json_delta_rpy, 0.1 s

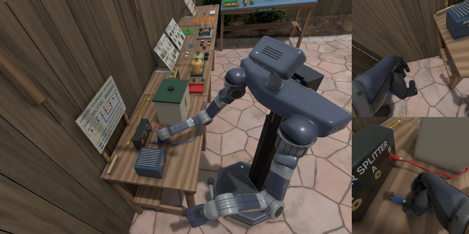R 578 -375 803, 45 -12 -89, -53 -83 -16, 18, tips 17 25 106, 17 72 107, 6 44 75, -10 41 64, -21 39 59. L 538 239 965, -3 -17 -98, -98 19 0, 15, tips 17 -26 107, 17 -68 108, 6 -43 74, -10 -40 66, -21 -39 60. Base. Camera 594 502 1868, -14 -69 -71, -93 33 -14

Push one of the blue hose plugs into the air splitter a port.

{"right": {"position": {"x": 0.3, "y": -0.5, "z": -0.2}, "rotation": {"roll": -0.6, "pitch": 0.1, "yaw": -0.3}, "ring": {"ring_x": 0.0, "ring_y": 0.1, "ring_z": 1.6}}, "left": {"grip": 0.16}}
